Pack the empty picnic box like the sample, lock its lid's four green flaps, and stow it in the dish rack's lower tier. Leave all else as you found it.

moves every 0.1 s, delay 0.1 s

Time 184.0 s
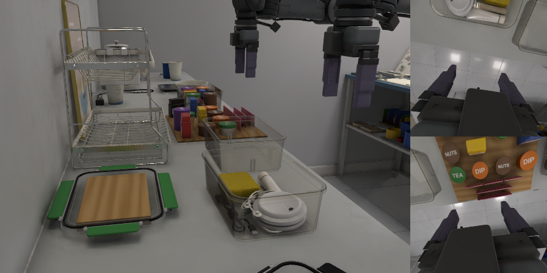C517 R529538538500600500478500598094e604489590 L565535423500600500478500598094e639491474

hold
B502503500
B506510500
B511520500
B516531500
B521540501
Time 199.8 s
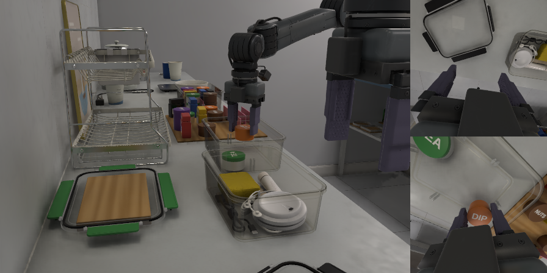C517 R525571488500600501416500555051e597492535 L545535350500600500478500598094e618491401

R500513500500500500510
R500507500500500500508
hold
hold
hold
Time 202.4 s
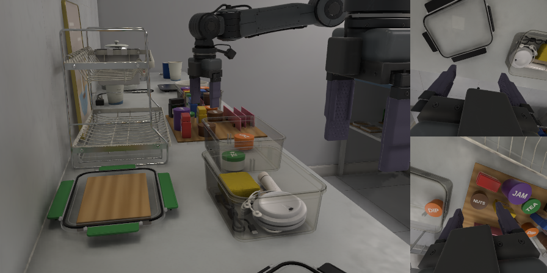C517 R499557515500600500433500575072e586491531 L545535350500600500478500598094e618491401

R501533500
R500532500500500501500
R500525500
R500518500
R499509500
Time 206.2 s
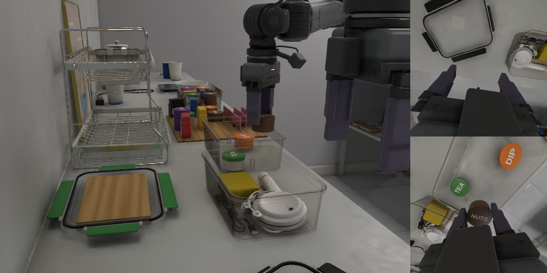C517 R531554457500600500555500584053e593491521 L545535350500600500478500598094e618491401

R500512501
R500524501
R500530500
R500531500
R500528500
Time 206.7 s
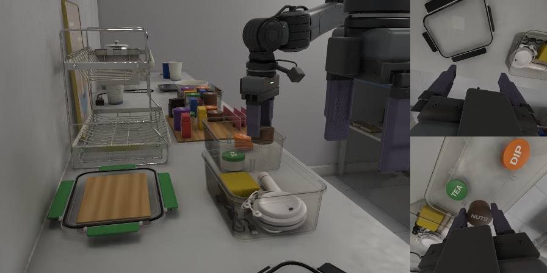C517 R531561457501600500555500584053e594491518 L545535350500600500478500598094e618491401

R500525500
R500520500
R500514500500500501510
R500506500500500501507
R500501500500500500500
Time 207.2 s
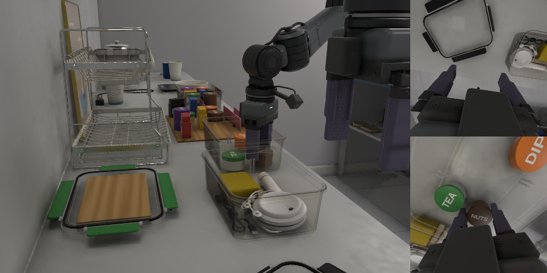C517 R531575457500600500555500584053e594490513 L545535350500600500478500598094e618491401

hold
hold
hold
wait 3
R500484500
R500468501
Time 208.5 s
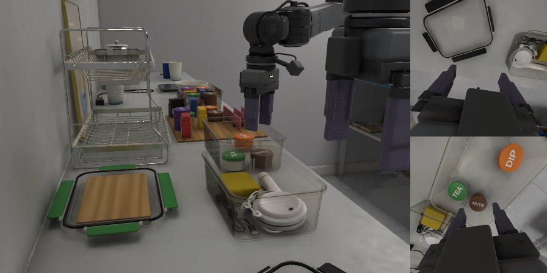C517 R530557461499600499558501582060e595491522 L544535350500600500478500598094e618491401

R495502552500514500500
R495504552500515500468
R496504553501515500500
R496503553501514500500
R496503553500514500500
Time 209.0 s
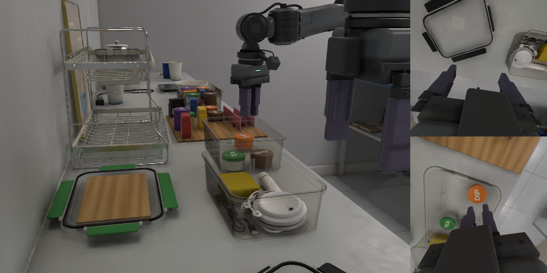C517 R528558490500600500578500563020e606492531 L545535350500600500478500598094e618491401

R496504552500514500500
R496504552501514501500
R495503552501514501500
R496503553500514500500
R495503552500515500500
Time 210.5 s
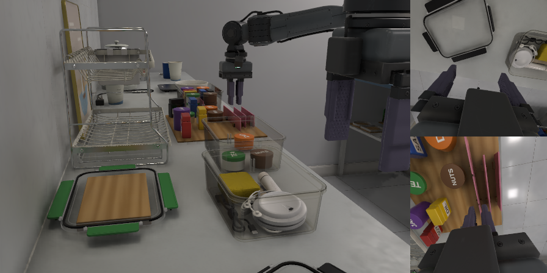C517 R522563544500600500598500522015e608491526 L545535350500600500478500598094e618491401

R497519515e491500500
R499526505e492500499
R500525501
R500518499
R500509500
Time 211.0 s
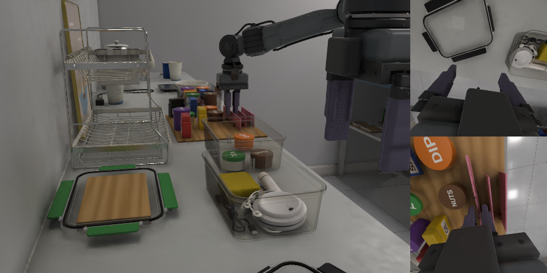C517 R520573551500600500598500522015e602492524 L545535350500600500478500598094e618491401

hold
hold
R500499500500501500485
hold
R500500500500500500500
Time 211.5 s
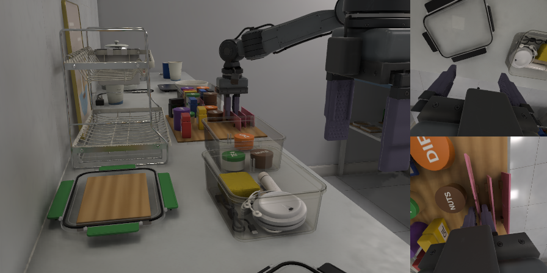C517 R521576551500600500598500522015e602491524 L545535350500600500478500598094e618491401

hold
hold
hold
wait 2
R500485500
R500470500
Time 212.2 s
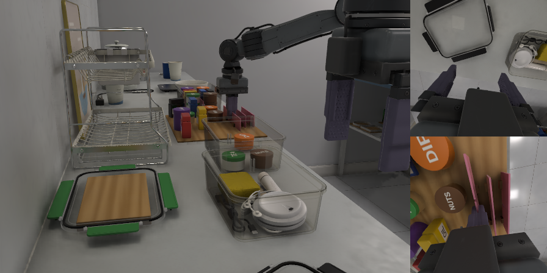C517 R521576551500600500598500522002e602491524 L545535350500600500478500598094e618491401

R500460500
R500458496
R500467483
R500480468
R500492456
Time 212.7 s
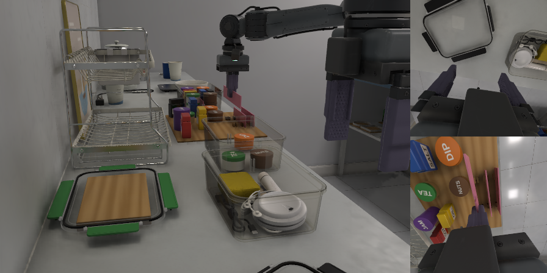C517 R520556548499600500598501522002e608491529 L545535350500600500478500598094e618491401

R500498450
R500500447
R499500446
R499500447
R499500447
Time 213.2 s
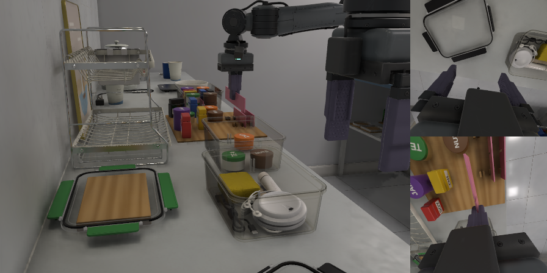C517 R521554520500600501598500522002e608491533 L545535350500600500478500598094e618491401

R500500447
R499500446
R499500447
R499500447500501500500
R500500447
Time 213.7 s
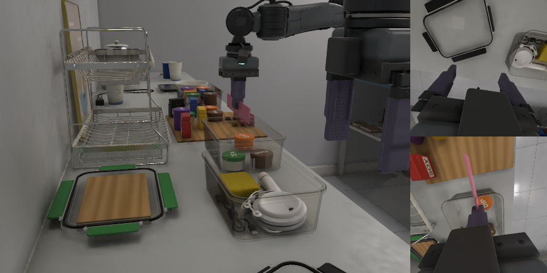C517 R521554491500600500598500521002e599492530 L545535350500600500478500598094e618491401

R500499450
R499499470499500500500
R499499490
R500500501
hold
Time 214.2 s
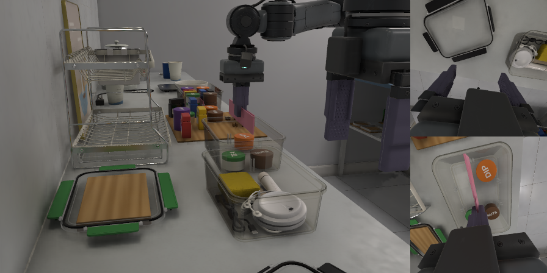C517 R521554471500600500598500520002e592491522 L545535350500600500478500598094e618491401

R500502500
R500511500
R501521500
R501525500
R500524500
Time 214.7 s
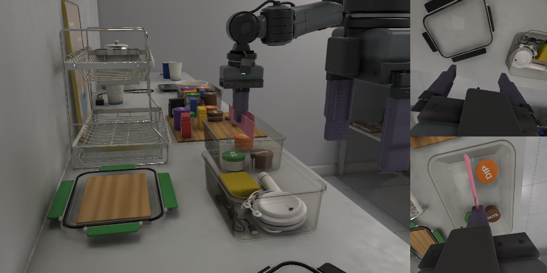C517 R521559471500600500598500521002e593491519 L545535350500600500478500598094e618491401

R500518500
R501513500
R500509501
R500506500
hold
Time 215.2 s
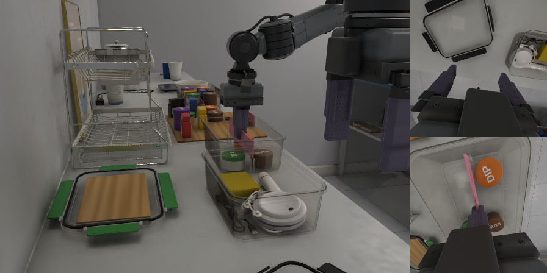C517 R521569471500600500598500521002e594490514 L545535350500600500478500598094e618491401

hold
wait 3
R500502501
R500504501
R500505500
R500505500
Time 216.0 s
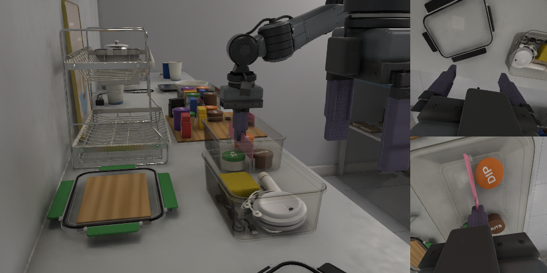C517 R521570471500600500598500521002e594490514 L545535350500600500478500598094e618491401

R500505500
R500505500
R500505499
R500505499e499500501
R500506500
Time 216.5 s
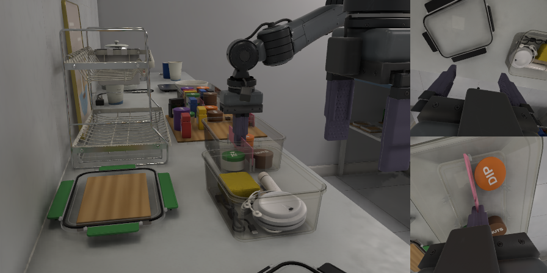C517 R521573471500600500598500521002e594490512 L545535350500600500478500598094e618491401

R500506501
R500505500
R500505500
R500503500
hold
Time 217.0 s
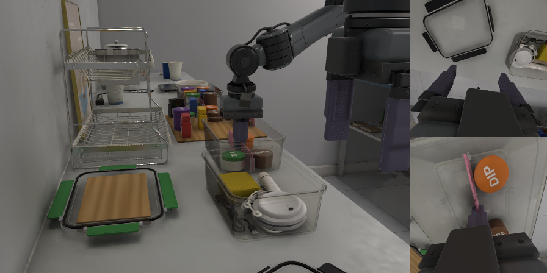C517 R521576471500600500598500521002e594489512 L545535350500600500478500598094e618491401

R500500500
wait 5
R500500501500500500510
hold
hold
hold
hold
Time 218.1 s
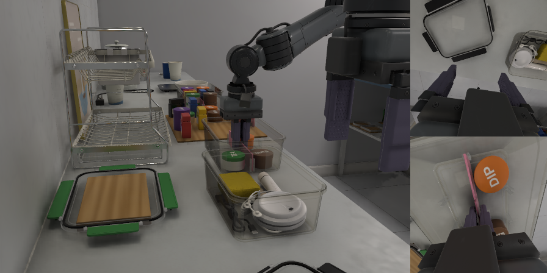C517 R521576471500600500598500521012e594489512 L545535350500600500478500598094e618491401

hold
R499492500
R499477500
R500465500
R501459500
R501465510500500500507
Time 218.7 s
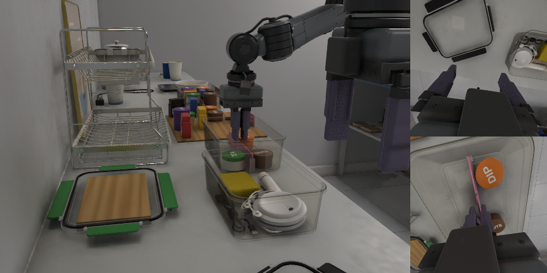C517 R521569471500600500598500521012e594490516 L545535350500600500478500598094e618491401

R502480526
R505493540
R506500547
R506503550
R506504550500499499500
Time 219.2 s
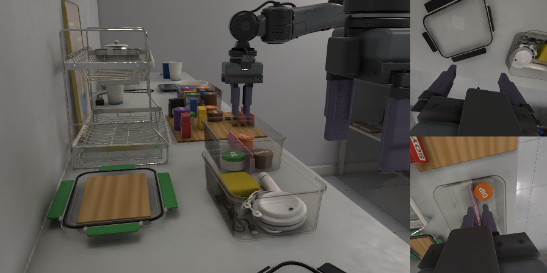C517 R522557484499600500598501521019e600492528 L545535350500600500478500598094e618491401

R506504550
R505503550
R505503550
R505503550
R505504550
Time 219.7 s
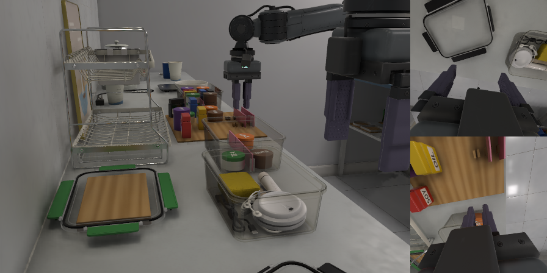C517 R525559512500600499598500522019e612491530 L545535350500600500478500598094e618491401

R506504550
R506503549
R506503549
R504503538
R502501518
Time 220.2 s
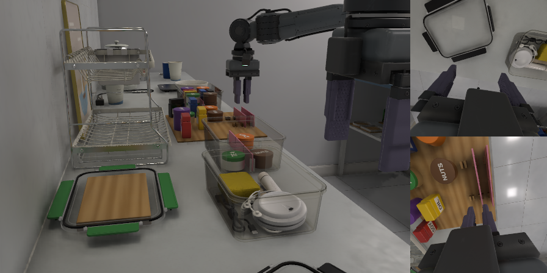C517 R528561540500600499598500522019e614490526 L545535350500600500478500598094e618491401

R500500503
hold
hold
R500514500
R500528500
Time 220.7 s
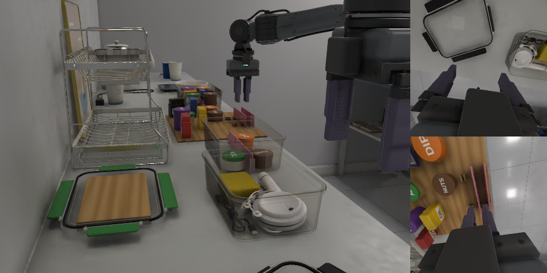C517 R529561548500600500598500522019e614491525 L545535350500600500478500598094e618491401

R500527499
R499518500
R500509501
R500503500
hold
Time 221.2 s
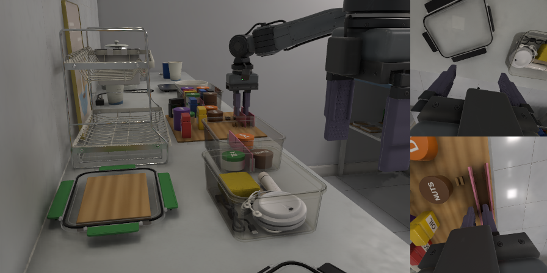C517 R528572548501600500598500522019e610491522 L545535350500600500478500598094e618491401

R500500500501499500481
hold
R500500500500500500500
hold
R500500500
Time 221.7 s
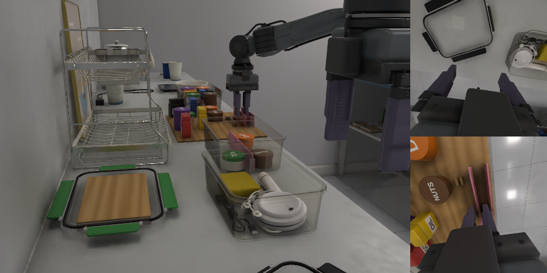C517 R528572548500600500597500522013e611491523 L545535350500600500478500598094e618491401

hold
hold
hold
R500486500
R500471500
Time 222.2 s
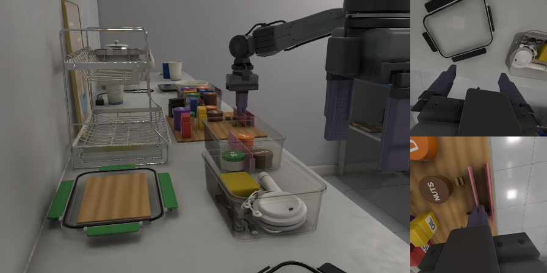C517 R529572548500600500598500522002e610491523 L545535350500600500478500598094e618491401

R500462500
R500459497500499500500
R500466486500493500500
R499478474500486500500
R499490462499480500500
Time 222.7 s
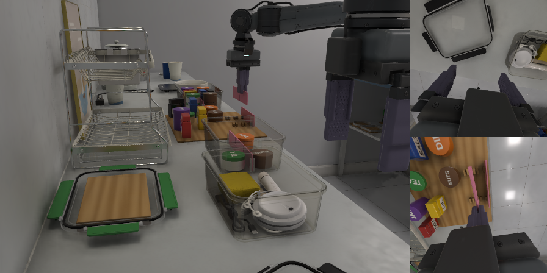C517 R528552543500600501596500529002e617490529 L545535350500600500478500598094e618491401

R499497454499476500500
R499500450500474500500
R499500450500473500500
R498500451499473499500
R498500450499474499500
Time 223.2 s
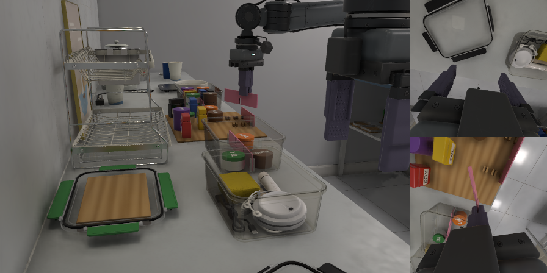C517 R528551520500600501575500566002e617490536 L545535350500600500478500598094e618491401

R498500450499474500500
R499500451500474500500
R499500451500474500500
R498500450499473500500
R499500450499473500500
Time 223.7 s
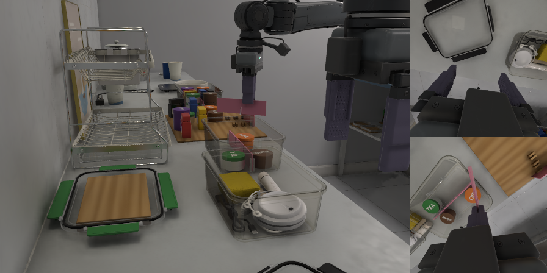C517 R528551490500600501528499596002e607491536 L545535350500600500478500598094e618491401

R499500450499474500500
R499500451499474500500
R499500454500476500500
R499499472500485500500
R499499491
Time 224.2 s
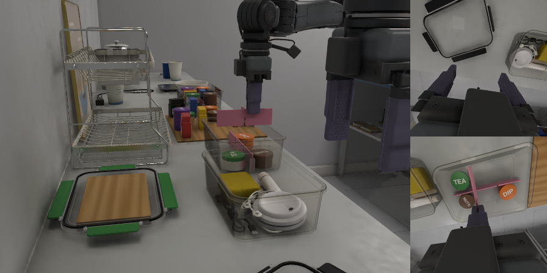C517 R528551466500600501484499599002e595491526 L545535350500600500478500598094e618491401

hold
hold
R500514501
R500526501
R500526501
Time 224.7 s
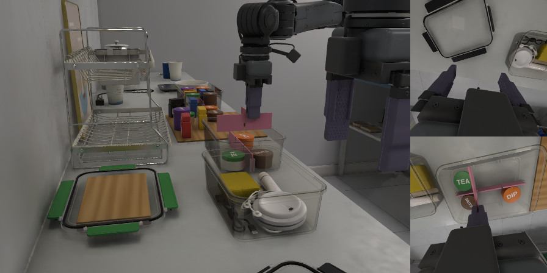C517 R528555464500600501479499598002e594491525 L545535350500600500478500598094e618491401

R499519500
R500513500
R500508500
R500504500
hold
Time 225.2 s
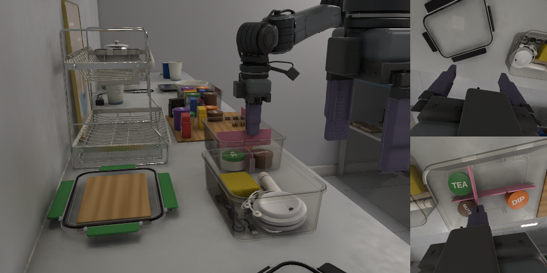C517 R528564464500600500479500598002e593491524 L545535350500600500478500598094e618491401

hold
R500502501
R500504500
R500505500
R501505499
hold
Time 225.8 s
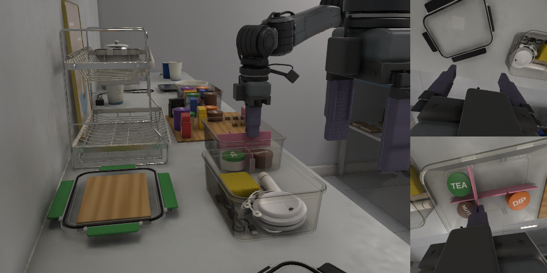C517 R528565464500600500479500598002e593491524 L545535350500600500478500598094e618491401

hold
hold
R501502499
hold
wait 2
R501500499
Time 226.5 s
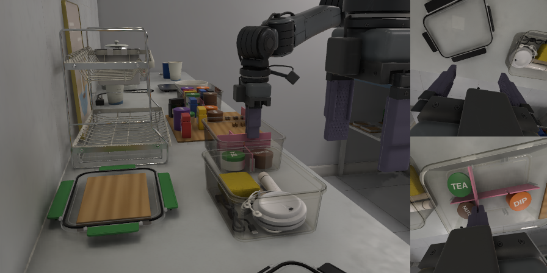C517 R528565463500600501479499598002e593491524 L545535350500600500478500598094e618491401

hold
hold
hold
R499501501
R499501502
R500501502
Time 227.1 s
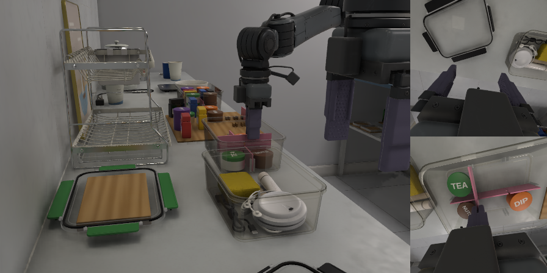C517 R528566463500600500479500598002e593491524 L545535350500600500478500598094e618491401

hold
hold
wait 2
R499502500
R499504500
R500505500e496500502
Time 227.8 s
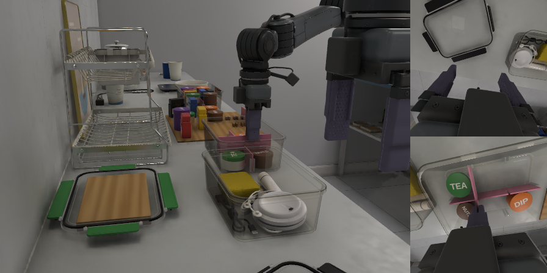C517 R528567464500600500479500598002e593491524 L545535350500600500478500598094e618491401

R500505500
R499505501
R500505500
R500506500
R500506500
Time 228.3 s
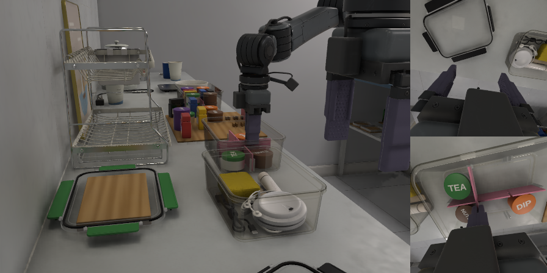C517 R528569464500600500479500598002e591491524 L545535350500600500478500598094e618491401

R500505500
R500505500
R500504500
hold
hold
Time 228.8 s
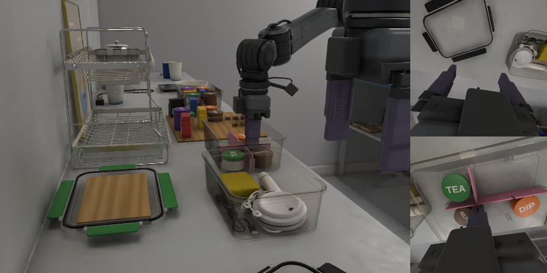C517 R528572464500600500479500598002e591491524 L545535350500600500478500598094e618491401

R500500500500500500510
hold
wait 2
R500499500
R500488500
R500473500500500500507
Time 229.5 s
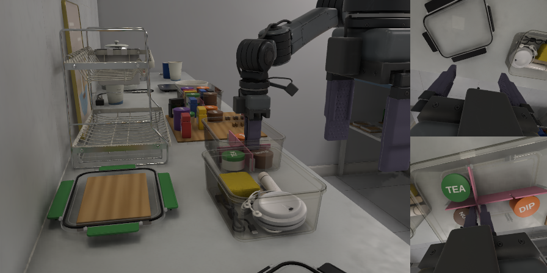C517 R528572464500600500479500598012e591491524 L545535350500600500478500598094e618491401

R500465504500502500500
R501466511500506500500
R503478526500514500500
R505494543500522499500
R506503553500527499500
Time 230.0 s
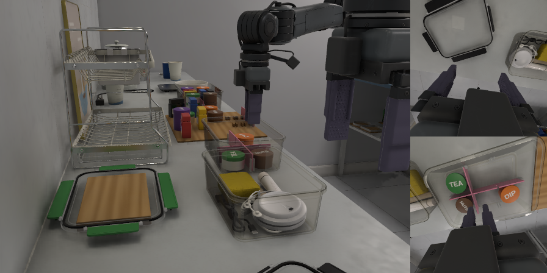C517 R528557467499600500486500599019e597492528 L545535350500600500478500598094e618491401

R506504553500528500500
R505503552501528500500
R505503553501528500500
R506503553500527500500
R506504552500527500500
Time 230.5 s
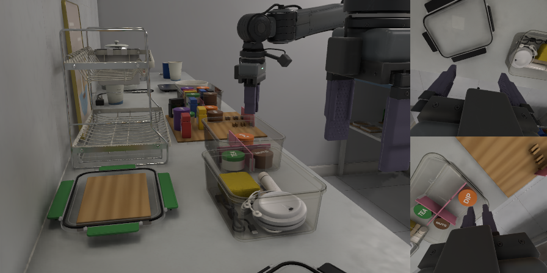C517 R531558499500600500542500591019e613491535 L545535350500600500478500598094e618491401

R505504552501528500500
R505503552501528500500
R505503552501527500500
R505503552501527500500
R505503552501527500500
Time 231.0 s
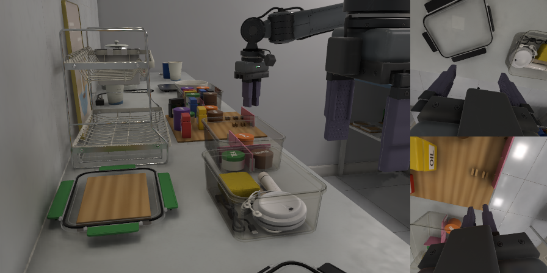C517 R534560528500600500582500557019e622489530 L545535350500600500478500598094e618491401

R505503551500527500500
R503502535500519501500
R501501514501507500500
R500500502501501500500
hold
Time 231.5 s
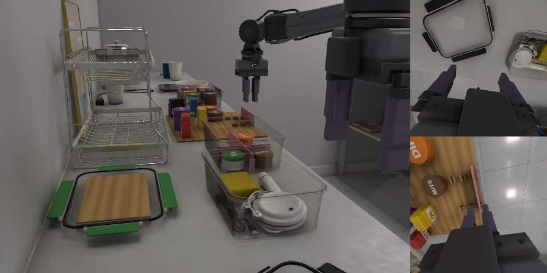C517 R536561549500600499598500522019e620489523 L545535350500600500478500598094e618491401

hold
R499510499
R499524500
R500527500
R500521500
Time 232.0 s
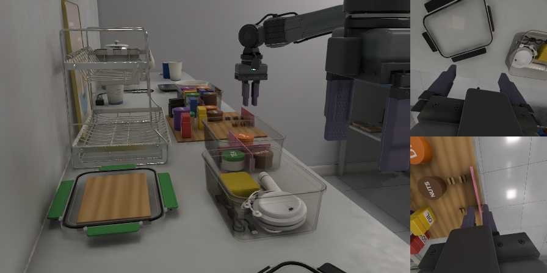C517 R535565549500600500598500522019e618489522 L545535350500600500478500598094e618491401

R500512500
R500505500
hold
R500500500500500500481
hold
